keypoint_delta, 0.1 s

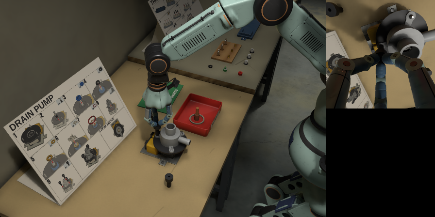R -17 848 916, -1 100 0, 29 0 -96, 6, tips 0 -11 146, 10 5 146, -9 6 146. Base. Camera 976, 0 65 76, 100 -1 0

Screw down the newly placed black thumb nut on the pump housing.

R500511500518500504487500495t500499501i501501501m500501501 B500500500
